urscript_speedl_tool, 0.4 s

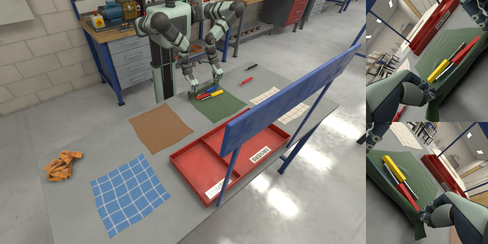R 61 713 959, 0 100 0, 57 0 -82, 0, tips 12 35 104, 18 42 105, 5 42 106, -11 38 102. L 213 714 1069, -1 100 -1, -58 0 82, 0, tips 14 -33 105, 19 -42 105, 7 -41 105, -11 -38 102. Base. Camera 770, -1 72 69, 100 1 0

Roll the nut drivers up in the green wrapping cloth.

speedl(in_tool([0.000, 0.044, 0.003, 0.38, 0.00, 0.00]), a=5) # right
rq_move(255) # right
set_thumb([0.000, 0.000, 0.000]) # right
set_index([0.000, 0.000, 0.000]) # right
set_middle([0.000, 0.000, 0.000]) # right
set_ring([0.000, 0.000, 0.000]) # right
speedl(in_tool([-0.001, -0.045, 0.001, -0.37, -0.01, -0.01]), a=5) # left
rq_move(255) # left
set_thumb([0.000, 0.000, 0.000]) # left
set_index([0.000, 0.000, 0.000]) # left
set_middle([0.000, 0.000, 0.000]) # left
set_ring([0.000, 0.000, 0.000]) # left
set_base([0.000, 0.000, 0.000])
